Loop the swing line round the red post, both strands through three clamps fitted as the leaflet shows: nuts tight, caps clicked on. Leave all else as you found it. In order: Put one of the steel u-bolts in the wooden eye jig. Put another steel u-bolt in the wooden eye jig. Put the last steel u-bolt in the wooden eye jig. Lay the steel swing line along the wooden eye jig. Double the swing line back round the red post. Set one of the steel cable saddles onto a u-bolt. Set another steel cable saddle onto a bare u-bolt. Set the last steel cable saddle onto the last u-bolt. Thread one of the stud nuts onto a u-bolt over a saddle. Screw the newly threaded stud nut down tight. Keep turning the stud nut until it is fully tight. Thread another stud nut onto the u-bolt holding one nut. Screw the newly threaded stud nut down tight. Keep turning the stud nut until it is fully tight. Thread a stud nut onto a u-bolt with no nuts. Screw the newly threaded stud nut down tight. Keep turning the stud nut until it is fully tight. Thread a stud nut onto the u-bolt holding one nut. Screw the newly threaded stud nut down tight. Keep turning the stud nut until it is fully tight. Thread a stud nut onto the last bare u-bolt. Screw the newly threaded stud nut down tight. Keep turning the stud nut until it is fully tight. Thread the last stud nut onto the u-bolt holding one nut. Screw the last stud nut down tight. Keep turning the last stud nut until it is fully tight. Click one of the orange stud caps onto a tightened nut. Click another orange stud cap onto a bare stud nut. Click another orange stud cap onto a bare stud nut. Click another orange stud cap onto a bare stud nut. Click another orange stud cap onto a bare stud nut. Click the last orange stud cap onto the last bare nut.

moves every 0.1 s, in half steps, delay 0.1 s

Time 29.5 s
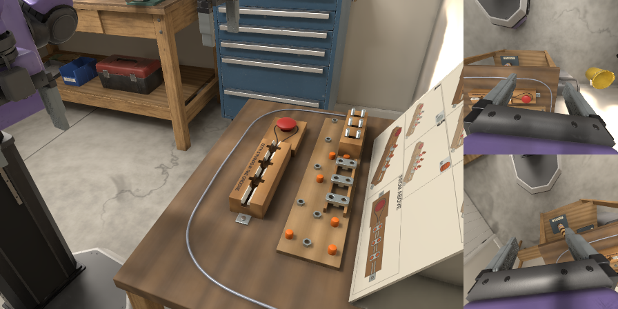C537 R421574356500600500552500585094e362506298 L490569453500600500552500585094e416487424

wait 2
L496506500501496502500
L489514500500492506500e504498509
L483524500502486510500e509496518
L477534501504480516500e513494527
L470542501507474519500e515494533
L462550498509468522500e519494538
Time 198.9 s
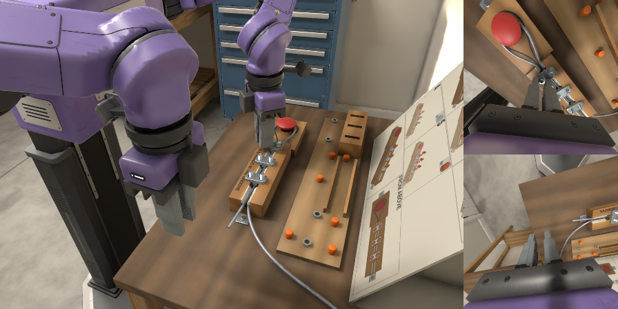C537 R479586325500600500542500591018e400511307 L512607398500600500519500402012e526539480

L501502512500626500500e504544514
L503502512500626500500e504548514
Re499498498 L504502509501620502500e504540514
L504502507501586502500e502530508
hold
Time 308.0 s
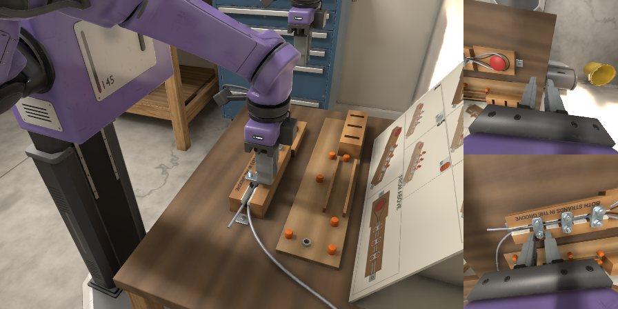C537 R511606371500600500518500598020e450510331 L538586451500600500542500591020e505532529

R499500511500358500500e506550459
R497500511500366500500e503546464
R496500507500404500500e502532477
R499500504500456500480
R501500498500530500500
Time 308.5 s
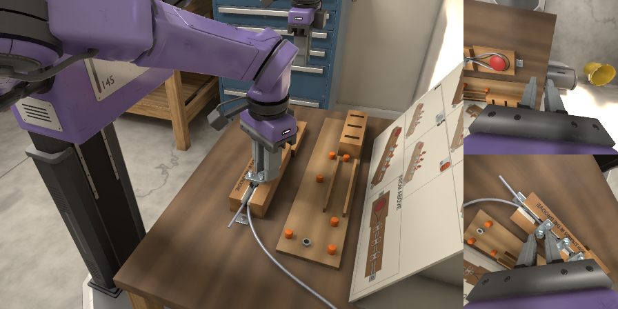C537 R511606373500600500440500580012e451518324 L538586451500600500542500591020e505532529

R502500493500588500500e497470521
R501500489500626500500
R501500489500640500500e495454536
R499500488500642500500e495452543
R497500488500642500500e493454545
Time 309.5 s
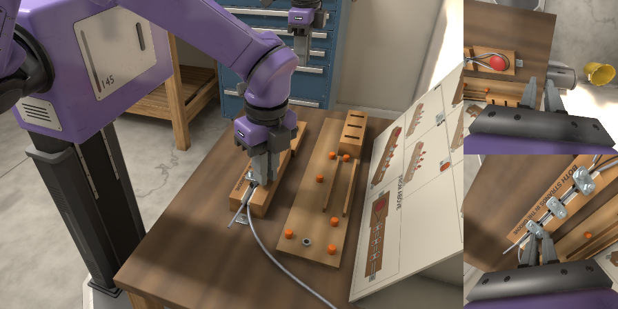C537 R510607369500600500593500536012e449500342 L538586451500600500542500591020e505532529

R498500499500544500510
R502500501500470500508
R507500502500412500500e506526459
R509500504500374500500
R510498506500360500500e507546438
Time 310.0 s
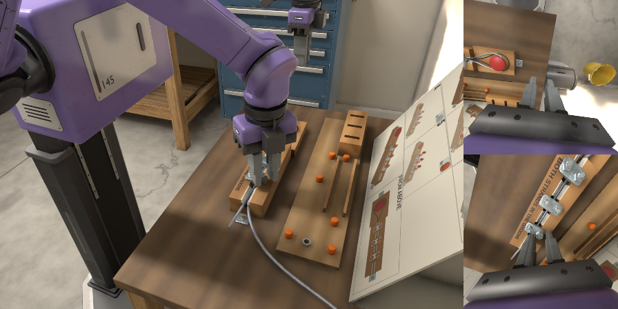C537 R510607369500600500590500543022e449500343 L538586451500600500542500591020e505532529

R508500508499358498500e507550440
R507500511499358498500e506552445
R505500511500358500500e508550450
R501500512500358500500e507550457
R499500513500358500500e506550459
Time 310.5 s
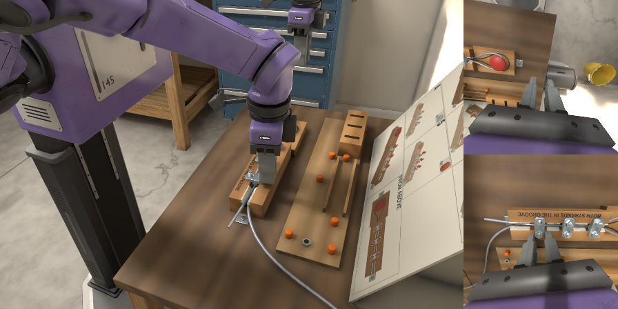C537 R511606371500600500497500600020e451512329 L538586451500600500542500591020e505532529

R497500511500366500500e503546464
R498500507500404500500
R499500502500456500480
R501500498500530500500
R502500493500588500500e497470521
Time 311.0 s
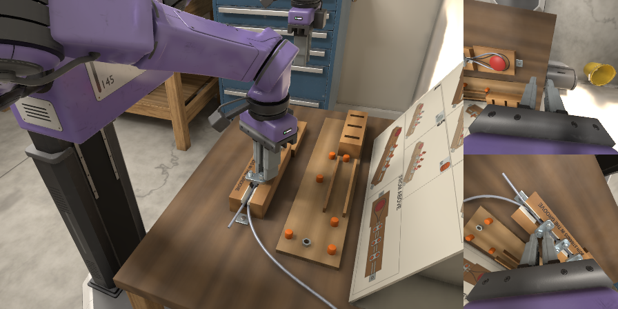C537 R511606373500600500444500583012e451518324 L538586451500600500542500591020e505532529

R501500489500626500500
R501500489500640500500e495454536
R499500488500642500500e495452543
R495500489500642500500e493452545
R493500489500642500500e493452551
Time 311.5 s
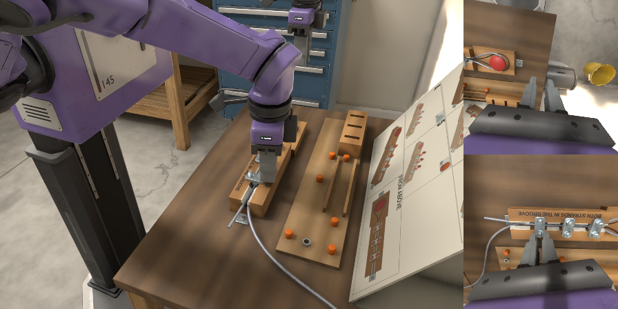C537 R512607371500600500527500596012e451510330 L538586451500600500542500591020e505532529

R492500492500644500500e494452555
R488500493500644500500e493454560
R488500495500636500500e493460562
R491500498498596501500e496472547
R496500499498544501510
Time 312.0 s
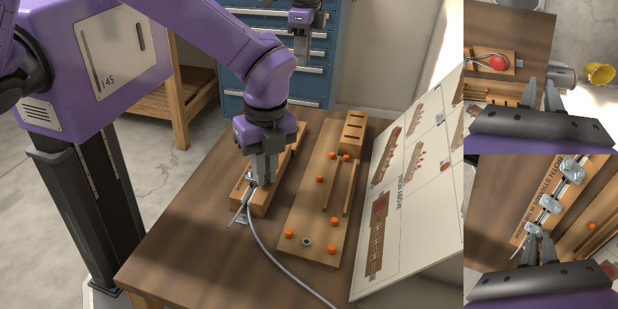C537 R510607369500600501596500527012e449500342 L538586451500600500542500591020e505532529

R502500501500470500508
R507500504500412500500
R509500504500374500500e507540440
R512500505500360500500e509548438
R510500508500358500500e507552438
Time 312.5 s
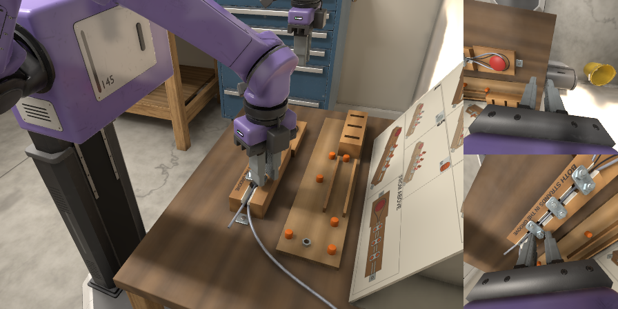C537 R511607370500600500573500569020e449504337 L538586451500600500542500591020e505532529

R507500511500358500500e507552447
R503500512500358500500e506550453
R501500512500356500500e505550457
R499500511500356500500e504548460
R497500511500364500500e503546464
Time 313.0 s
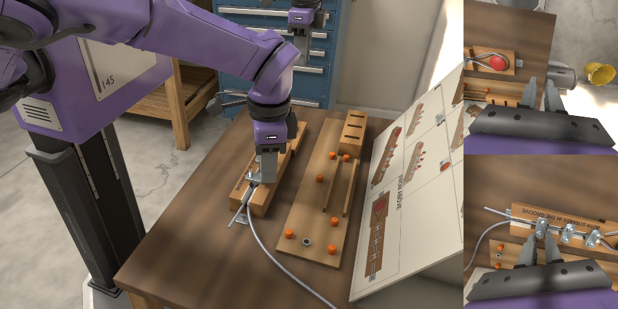C537 R511607372500600500487500599020e451513329 L538586451500600500542500591020e505532529

R498500509500404500500
hold
hold
hold
hold
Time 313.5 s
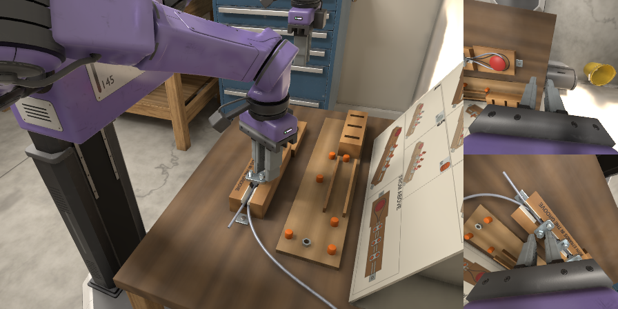C537 R511607373500600500439500579020e451519324 L538586451500600500542500591020e505532529

R501500496500546500480
R502500491500592500500e497468521
R501500489500630500500e495456530
R501500487500640500500e495454535
R499500488500642500500e494452541
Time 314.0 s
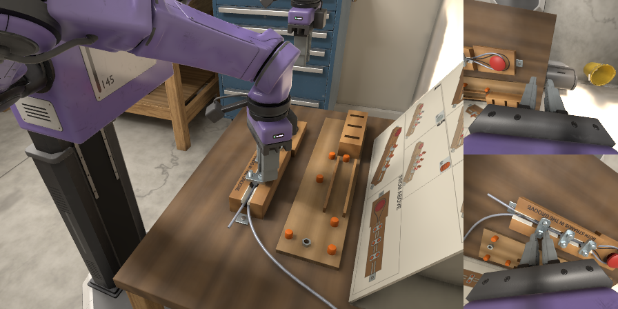C537 R512607372500600500485500599012e451515327 L538586451500600500542500591020e505532529

R497500488500642500500e493452545
R493500489500644500500e492452550
R491500490500644500500e491452554
R490500492500644500500e491452560
R488500495500634500500e493458562
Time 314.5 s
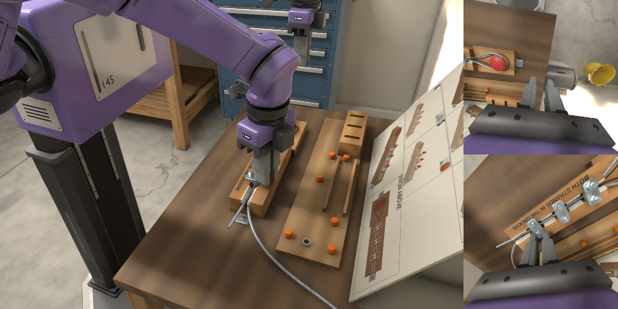C537 R510607369500600501585500553012e449503339 L538586451500600500542500591020e505532529

R493498496500596500500e495472545
R498498499498544501510
R502500501498470501508
R507500502500412500500e505528457
R509500504500374500500
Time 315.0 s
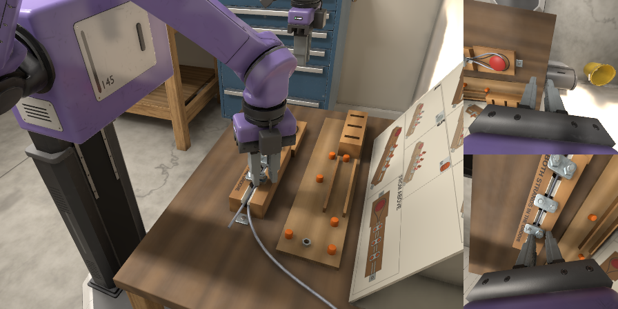C537 R510607369500600500594500534022e449501342 L538586451500600500542500591020e505532529

R512500505500360500500e506548434
R508500508500358500500e508550442
R507500511500358500500e506552445
R503500512500358500500e506550451
R501500512500358500500e505550457
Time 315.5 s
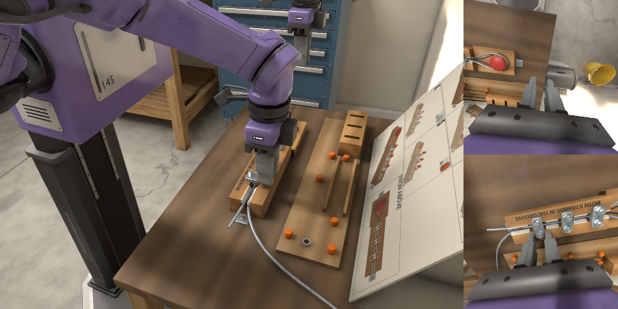C537 R511607371500600500529500596020e450509332 L538586451500600500542500591020e505532529

R499500513500358500500e504548462
R497500511500364500500e504546466
R498500507500404500500
R499500502500456500480
R501500498500530500500
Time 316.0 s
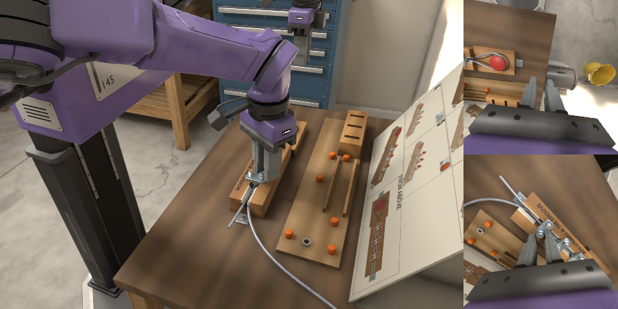C537 R511607373500600500442500581020e451519324 L538586451500600500542500591020e505532529

R502500493500588500500e497470521
R502500491500626500500
R501500489500640500500e495454535
R499500488500642500500e494452539
R497500488500642500500e495452543
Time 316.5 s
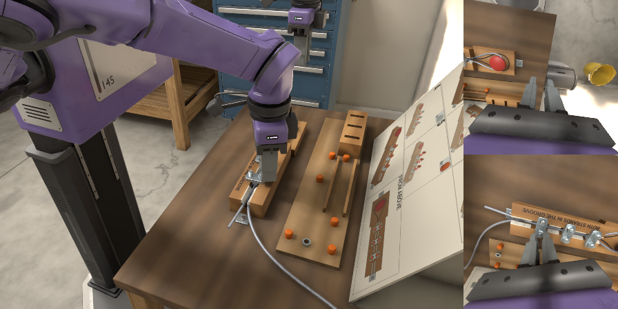C537 R512607371500600500507500600012e451513328 L538586451500600500542500591020e505532529

R493500489500642500500e492452548
R491500490500642500500e491452554
R490500492500642500500e492454558
R490500494500636500500e493458560
R493500496500596500500e495470545
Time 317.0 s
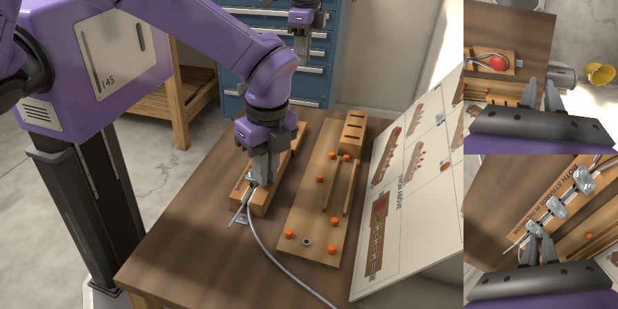C537 R510607369500600501593500536012e449501341 L538586451500600500542500591020e505532529

R498500499498544501510
R502500501500470500508e502508485
R507500502500412500500
R509500504500374500500e505540439
R510500506499360498500e507548440
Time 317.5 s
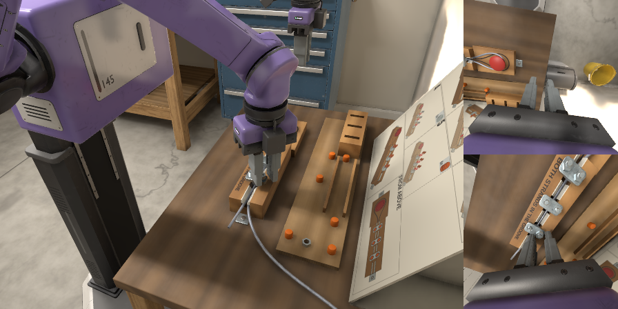C537 R510607369500600500590500543020e449501341 L538586451500600500542500591020e505532529

R508500508499358498500e506550443
R507500511500358500500e507550449
R503500512500358500500e506550453
R501500512500358500500e505550457
R499500513500358500500e504550462
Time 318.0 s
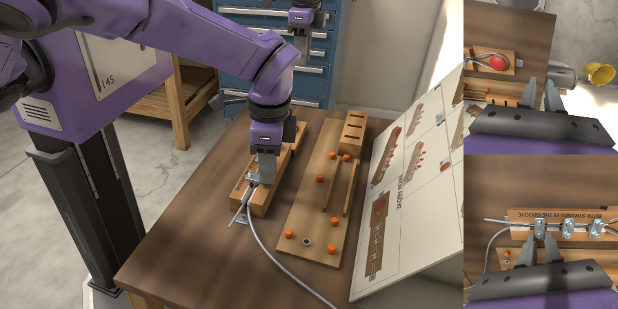C537 R511607371500600500497500600020e451513328 L538586451500600500542500591020e505532529

R497500511500366500500e504548466
R498500507500404500500
R499500502500456500480
R501500498500530500500
R502500493500588500500e497468521
